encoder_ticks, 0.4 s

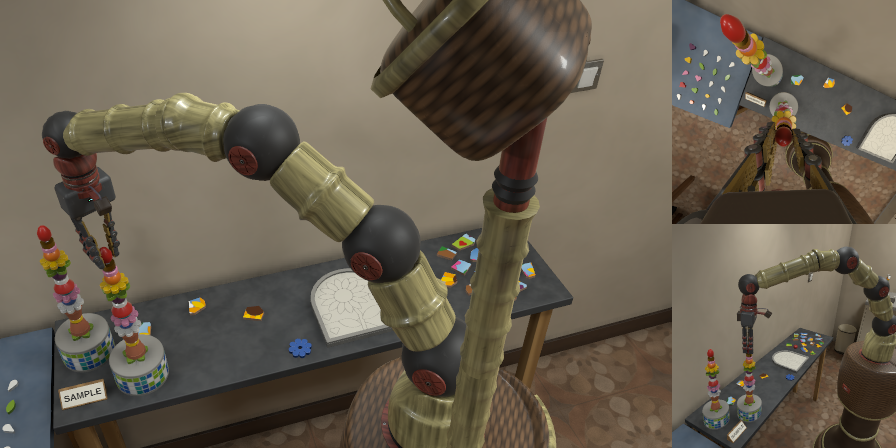R joints 9 30 17 62 0 70 21, 736 -108 1137, 1 -1 -100, -49 -87 0, 26. Torso joints 265. Base. Camera -21 705 2047, 24 -73 -64, -95 -30 -1
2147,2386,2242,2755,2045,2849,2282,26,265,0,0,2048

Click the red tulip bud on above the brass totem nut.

2147,2391,2247,2756,2046,2840,2282,15,265,0,0,2048
